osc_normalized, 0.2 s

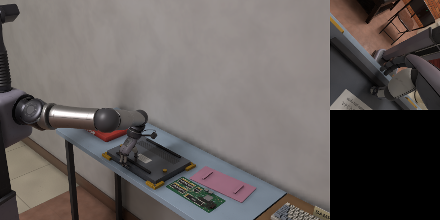R 342 -387 37, 21 -6 -98, -94 28 -21, 38, tips 12 14 105, 20 64 106, 5 64 105, -8 34 53. Base. Camera -874 -1254 991, 78 45 -43, 51 -86 3

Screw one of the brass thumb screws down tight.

[0.000, 0.000, 0.000, 0.000, 0.000, 0.000, 0.09, -0.001, 0.007, 0.002, 0.000, 0.000, 0.000, 0.000, 0.000, 0.000, 0.000, -0.003, 0.011, 0.000, 0.000, 0.000]
